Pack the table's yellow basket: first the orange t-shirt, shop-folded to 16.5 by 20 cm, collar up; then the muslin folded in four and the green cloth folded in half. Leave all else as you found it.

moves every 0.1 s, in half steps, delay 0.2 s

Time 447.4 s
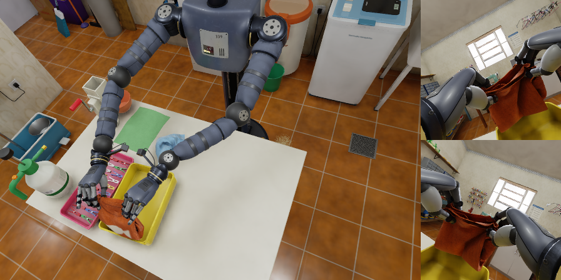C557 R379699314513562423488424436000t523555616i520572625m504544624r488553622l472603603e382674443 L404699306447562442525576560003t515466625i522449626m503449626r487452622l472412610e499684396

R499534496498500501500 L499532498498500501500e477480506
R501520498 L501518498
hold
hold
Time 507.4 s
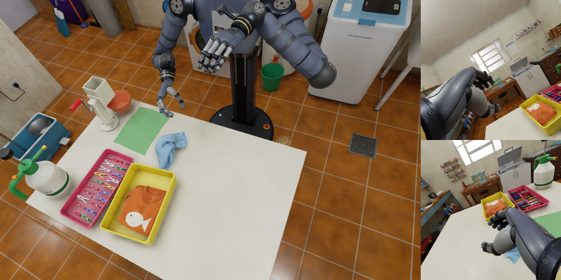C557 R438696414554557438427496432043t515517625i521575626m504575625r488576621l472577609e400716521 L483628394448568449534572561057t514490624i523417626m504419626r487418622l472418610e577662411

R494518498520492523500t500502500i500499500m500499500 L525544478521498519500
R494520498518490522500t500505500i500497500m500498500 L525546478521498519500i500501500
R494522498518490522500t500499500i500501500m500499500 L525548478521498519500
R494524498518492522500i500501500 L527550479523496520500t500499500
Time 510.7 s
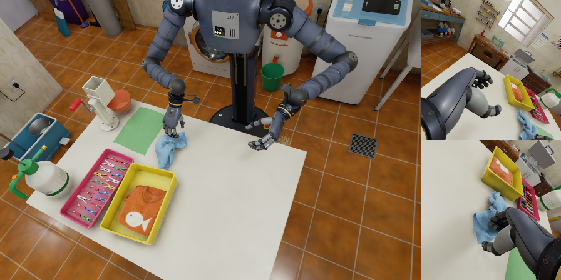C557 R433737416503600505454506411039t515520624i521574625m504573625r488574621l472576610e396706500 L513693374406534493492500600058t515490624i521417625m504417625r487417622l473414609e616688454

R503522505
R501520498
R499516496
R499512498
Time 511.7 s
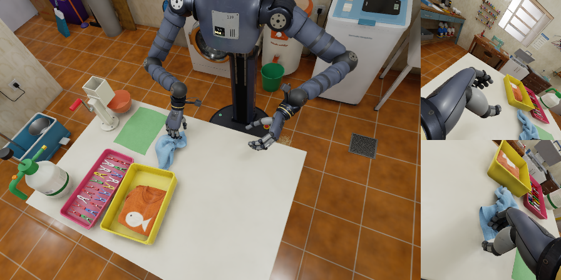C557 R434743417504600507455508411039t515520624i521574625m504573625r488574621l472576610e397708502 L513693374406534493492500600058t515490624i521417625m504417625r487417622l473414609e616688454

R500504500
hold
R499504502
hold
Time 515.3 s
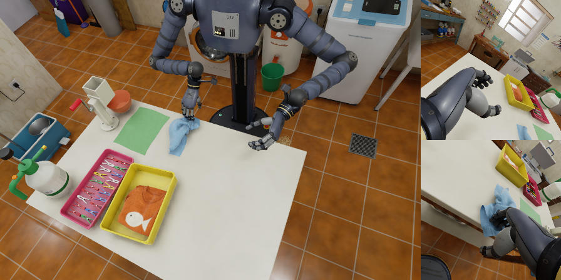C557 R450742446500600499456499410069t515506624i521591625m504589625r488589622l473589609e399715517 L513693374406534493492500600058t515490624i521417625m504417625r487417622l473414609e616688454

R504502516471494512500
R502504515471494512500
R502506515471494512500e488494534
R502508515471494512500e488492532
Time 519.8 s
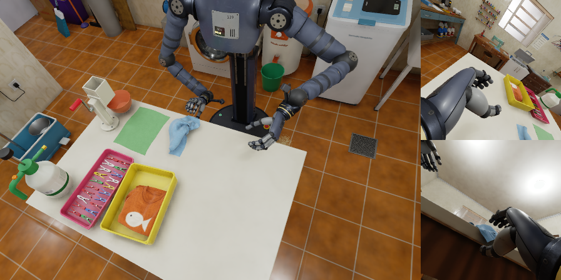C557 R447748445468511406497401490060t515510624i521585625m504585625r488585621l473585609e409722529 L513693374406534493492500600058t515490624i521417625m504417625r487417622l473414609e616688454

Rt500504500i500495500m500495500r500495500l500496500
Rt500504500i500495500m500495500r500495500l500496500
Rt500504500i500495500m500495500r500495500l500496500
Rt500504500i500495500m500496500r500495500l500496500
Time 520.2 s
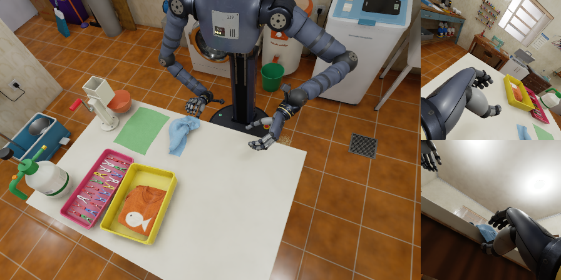C557 R447748445468511406497401490049t515515624i521579625m504579625r488579622l473579609e409722529 L513693374406534493492500600058t515490624i521417625m504417625r487417622l473414609e616688454

Rt500504500i500495500m500496500r500495500l500496500
R501500502t500504500i500495500m500496500r500495500l500496500
Rt500504500i500495500m500496500r500495500l500496500
Rt500504500i500495500m500496500r500495500l500495500
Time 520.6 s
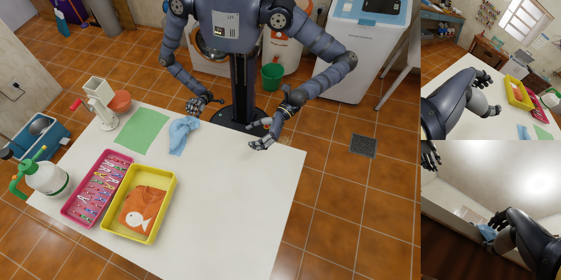C557 R447748445468511406497401490038t515519624i521573625m504573625r488573622l472574609e409722529 L513693374406534493492500600058t515490624i521417625m504417625r487417622l473414609e616688454

R499498502t500504500i500495500m500496500r500495500l500495500
Rt500504500i500495500m500496500r500495500l500495500
R501500502t500504500i500495500m500496500r500495500l500495500
Rt500504500i500495500m500496500r500495500l500494500
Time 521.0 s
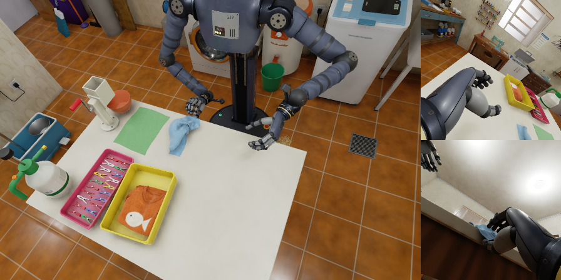C557 R447748446468511406496401490028t515524624i521567625m504568625r488567622l472568609e409722530 L513693374406534493492500600058t515490624i521417625m504417625r487417622l473414609e616688454

Rt500504500i500495500m500496500r500495500l500494500
R499500502t500504500i500494500m500496500r500495500l500494500
Rt499504500i500494500m500496500r500495500l500494500
Rt499504500i500494500m500496500r500495500l500494500
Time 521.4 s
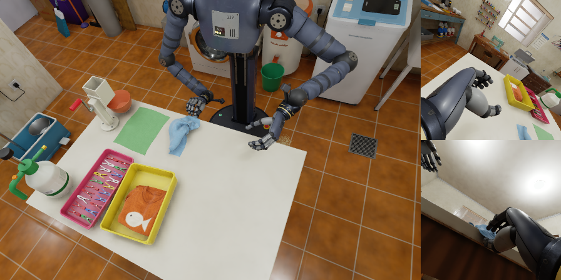C557 R448748446468511406497401490018t516528624i521560626m504564625r488561622l472561610e409722530 L513693374406534493492500600058t515490624i521417625m504417625r487417622l473414609e616688454

Rt500505500i500494500m500496500r500495500l501494500
Rt500505500i500494500m500496500r500495500l501494500
Rt500505500i500494499m500496500r500495500l500494500
Rt500505500i500493498m500496500r500495500
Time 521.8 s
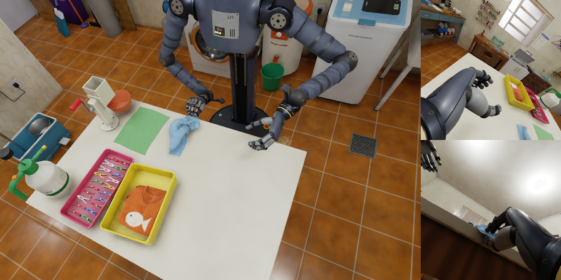C557 R448748446468511406497401490007t515534624i521553626m504559625r488554622l472554610e409722530 L513693374406534493492500600058t515490624i521417625m504417625r487417622l473414609e616688454

Rt500505500m500496500r500495500
Rt500506500m500495500r500495500
Rt500507499m500495500
Rt500508499m500495500
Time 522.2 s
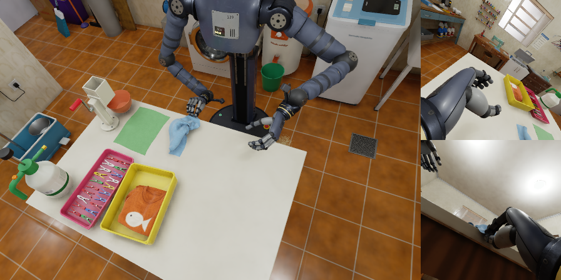C557 R447748446468511406497401490000t515537625i521550625m504554625r488548622l472549610e409722530 L513693374406534493492500600058t515490624i521417625m504417625r487417622l473414609e616688454

Rt500504499i500499500m500495500
Rt500505498m500499499
Rt502518493i499490496m500495497
Rt503531487i498483493m501492495
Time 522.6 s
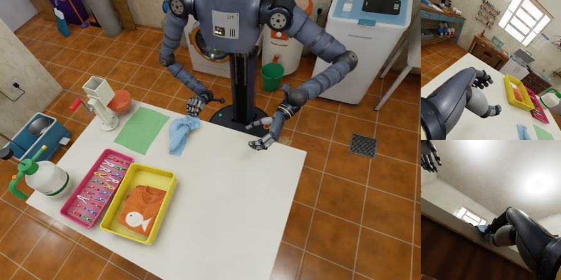C557 R448748446468511406497401490000t515538625i522552626m504552627r488546622l472549610e409722530 L513693374406534493492500600058t515490624i521417625m504417625r487417622l473414609e616688454

Rt505538481i497479490m501489494
hold
hold
hold
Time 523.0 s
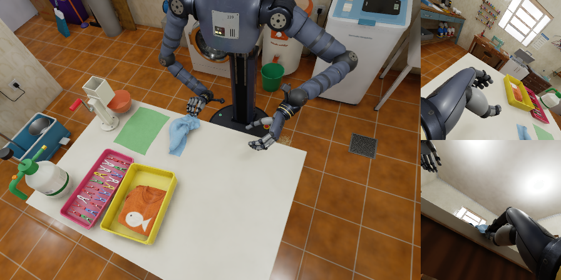C557 R448748446468511406497401490000t515544624i521551626m505552626r488546622l472549610e409722530 L513693374406534493492500600058t515490624i521417625m504417625r487417622l473414609e616688454

hold
R501488498502500499500
R502474494505498497500
R500460492509498497500
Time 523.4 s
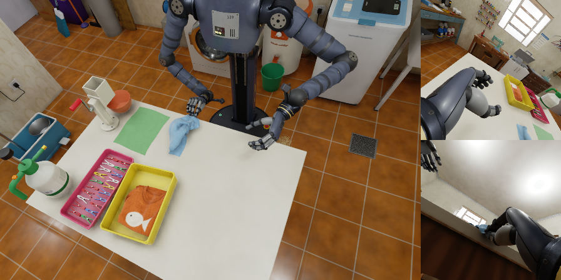C557 R448747446468512406496401489000t515545624i522551626m505552626r488546622l472549610e408722530 L513693374406534493492500600058t515490624i521417625m504417625r487417622l473414609e616688454

R500450487516498496500e463480504
R501442482521498494500e462476501
R501438475521498492500
R500438471523496492500
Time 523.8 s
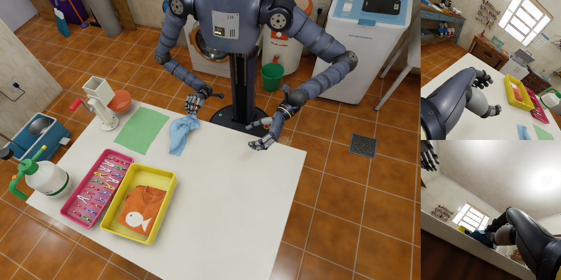C557 R448738443470523408493403478000t515545624i522551626m505552626r488546622l472549610e401718531 L513693374406534493492500600058t515490624i521417625m504417625r487417622l473414609e616688454

R500442471523494492500
R501438469523494492500
R504434468523496492500
R505432470523496494500e483484474
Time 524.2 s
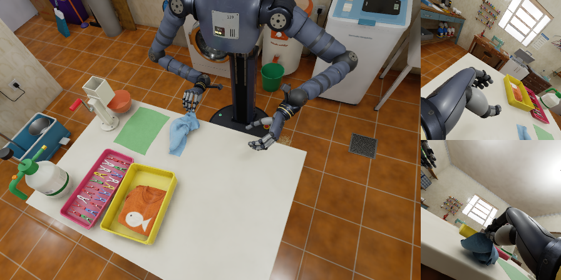C557 R448725437474541412488409461000t515545624i522551626m505552626r488546622l472549610e396713531 L513693374406534493492500600058t515490624i521417625m504417625r487417622l473414609e616688454

R507428471523494494500e484484464
R507426471521494494500e489488459
R508432473520494496500e495490455
R507458485513496498500
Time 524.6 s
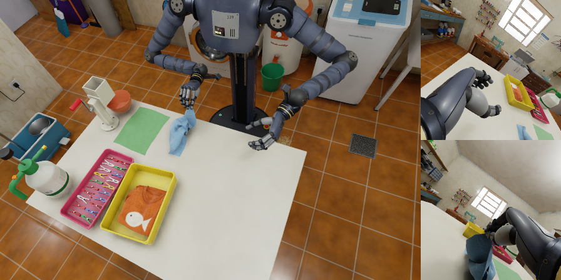C557 R450711431480556420486417446000t515545624i522551626m505552626r488546622l472549610e393710524 L513693374406534493492500600058t515490624i521417625m504417625r487417622l473414609e616688454

hold
hold
R498500501
hold
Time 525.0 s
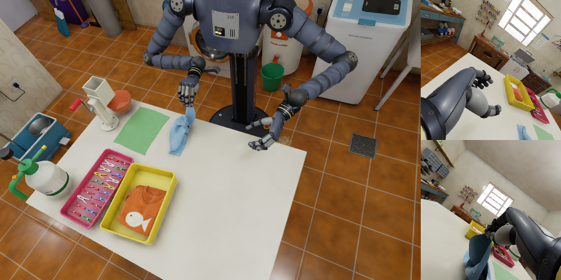C557 R451705429482561423486421441000t515545624i522551626m505552626r488546622l472549610e392709520 L513693374406534493492500600058t515490624i521417625m504417625r487417622l473414609e616688454

hold
hold
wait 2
R500490494502500499500
R500480485505498497500
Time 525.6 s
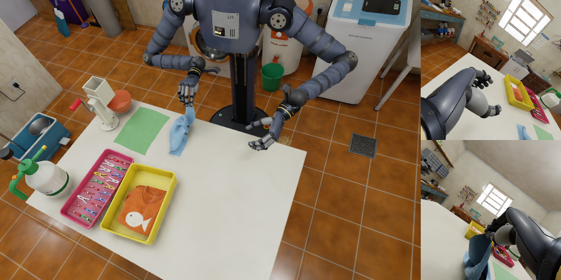C557 R450705429482561423486421441000t515545624i522551626m505552626r488546622l472549610e392709520 L513693374406534493492500600058t515490624i521417625m504417625r487417622l473414609e616688454

R501466475507498498500
R502454467509498498500
R503444461511496497500e501480435
R502438459511496497500e501472427
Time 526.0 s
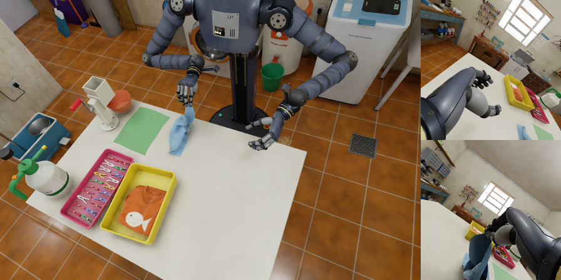C557 R451700425483564425486423438000t515545624i522551626m505552626r488546622l472549610e393708513 L513693374406534493492500600058t515490624i521417625m504417625r487417622l473414609e616688454

R504432459511496499500e504470426
R505430462509496498500e509468430
R509430465507496498500e510466434
R509430469504496499500e511464436
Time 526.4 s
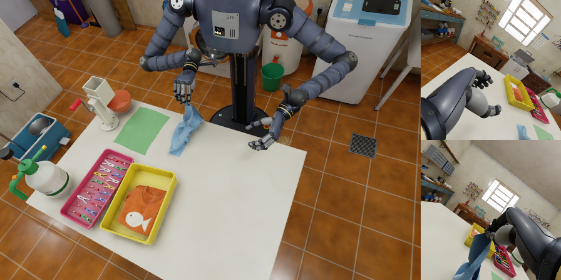C557 R451687416486570430487429431000t515545624i522551626m505552626r488546622l472549610e394702497 L513693374406534493492500600058t515490624i521417625m504417625r487417622l473414609e616688454

R509428471502496501500e512464441
R511428472500496500500e515464444
R510428474e517460444
R512428474498498499500e516458448
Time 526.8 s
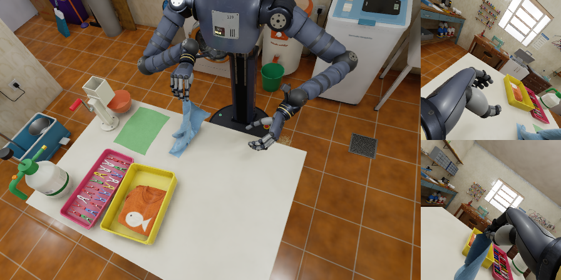C557 R453672410489572432489431429000t515545624i522551626m505552626r488546622l472549610e396694484 L513693374406534493492500600058t515490624i521417625m504417625r487417622l473414609e616688454

R512428474498496499500e516456453
R513428477e518454453
R513428479498498499500e520452456
R513426479498496499500
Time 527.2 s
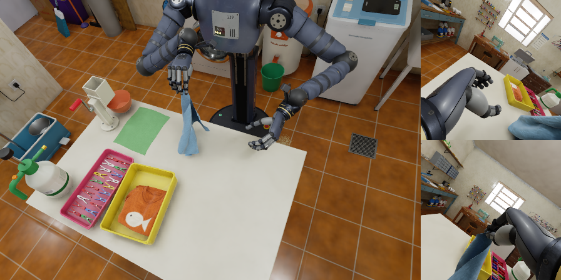C557 R456656404490572431490430429000t515545624i522551626m505552626r488546622l472549610e400684473 L513693374406534493492500600058t515490624i521417625m504417625r487417622l473414609e616688454

R512426481
R514426481498498499500e519444464
R515426484498498501500e507426471
R517428486498498501500e501420477
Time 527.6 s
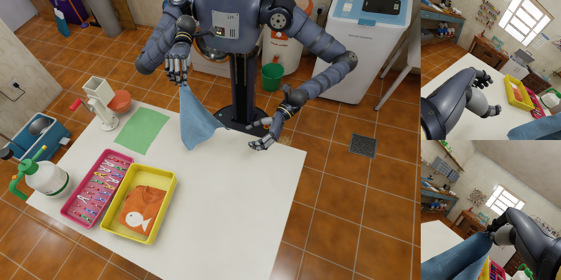C557 R459640399492571430491430429000t514545624i522551626m505552626r488546622l472549610e405673465 L513693374406534493492500600058t515490624i521417625m504417625r487417622l473414609e616688454

R516434490e494420486
R513442491498498499500e494432492
R510456495e497452495
R509470498498498499500e503466497
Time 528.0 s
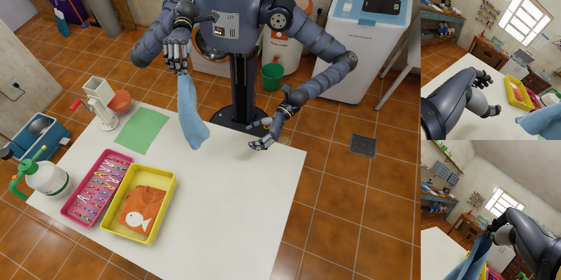C557 R462626396492570429492429430000t514545624i522551626m505552626r488546622l472549610e404656461 L513693374406534493492500600058t515490624i521417625m504417625r487417622l473414609e616688454

R504484499e496482501
Re498492501
hold
hold
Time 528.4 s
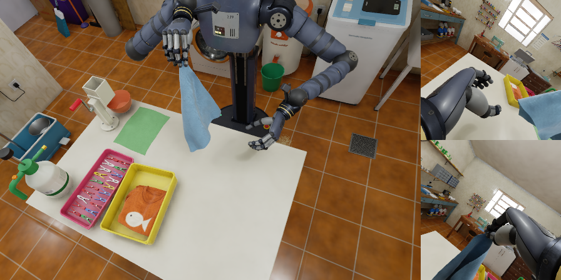C557 R464620396493570429493428431000t514545624i522551626m505552626r488546622l472549610e404651461 L513693374406534493492500600058t515490624i521417625m504417625r487417622l473414609e616689454

hold
hold
hold
hold
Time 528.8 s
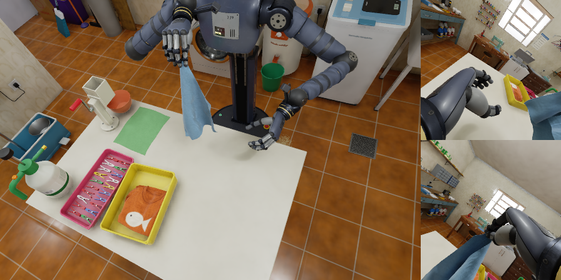C557 R464620396493570428493428431000t514545624i522551626m505552626r488546622l472549610e404651461 L513693374406534493492500600058t515490624i521417625m504417625r487417622l473414609e616688454

hold
hold
hold
hold
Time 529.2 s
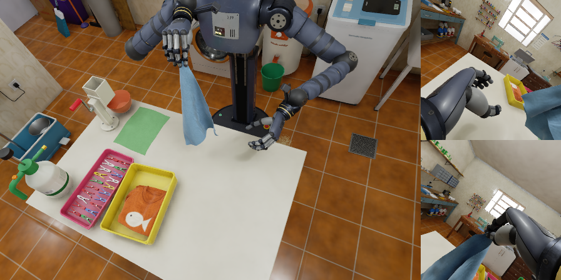C557 R464620396493570428493428431000t514545624i522551626m505552626r488546622l472549610e404651461 L513693374406534493492500600058t515490624i521417625m504417625r487417622l473414609e616688454

hold
hold
hold
hold
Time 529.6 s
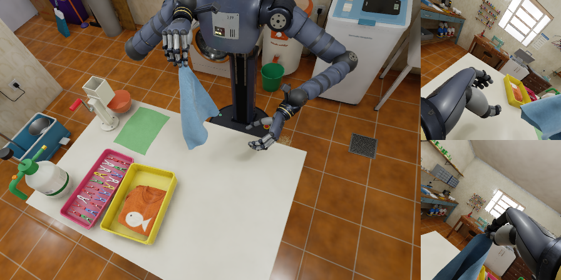C557 R464620396493570428493428431000t514545624i522551626m505552626r488546622l472549610e404651461 L513693374406534493492500600058t515490624i521417625m504417625r487417622l473414609e616688454

hold
hold
hold
hold
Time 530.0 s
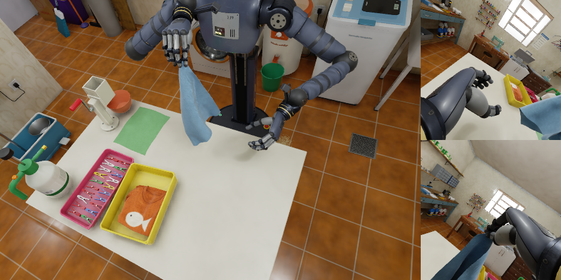C557 R464620396493570428493428431000t514545624i522551626m505552626r488546622l472549610e404651461 L513693374406534493492500600058t515490624i521417625m504417625r487417622l473414609e616688454

hold
hold
hold
hold
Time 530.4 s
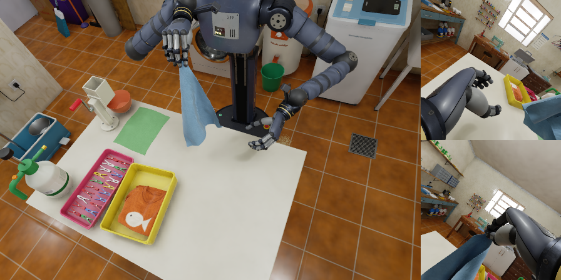C557 R464620396493570428493428431000t514545624i522551626m505552626r488546622l472549610e404651461 L513693374406534493492500600058t515490624i521417625m504417625r487417622l473414609e616688454

hold
hold
hold
hold
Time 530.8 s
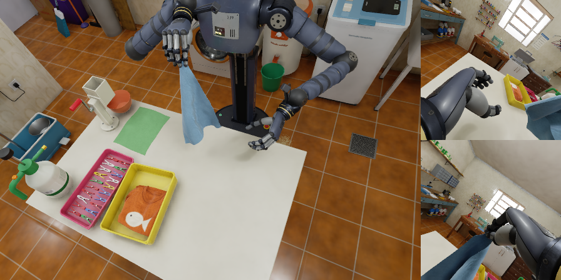C557 R464620396493570428493428431000t514545624i522551626m505552626r488546622l472549610e404651461 L513693374406534493492500600058t515490624i521417625m504417625r487417622l473414609e616688454

hold
hold
hold
hold
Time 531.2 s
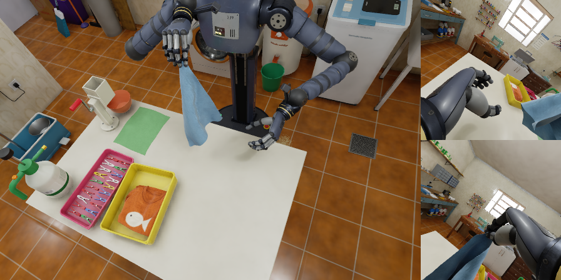C557 R464620396493570428493428431000t514545624i522551626m505552626r488546622l472549610e404651461 L513693374406534493492500600058t515490624i521417625m504417625r487417622l473414609e616688454

hold
hold
hold
hold
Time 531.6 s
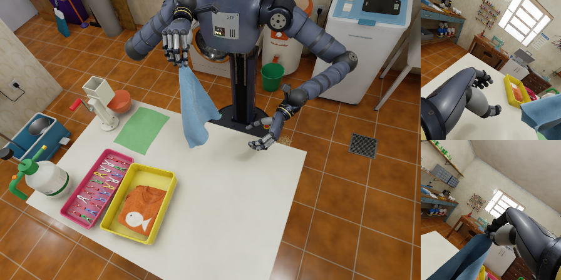C557 R464620396493570428493428431000t514545624i522551626m505552626r488546622l472549610e404651461 L513693374406534493492500600058t515490624i521417625m504417625r487417622l473414609e616688454

hold
hold
hold
hold
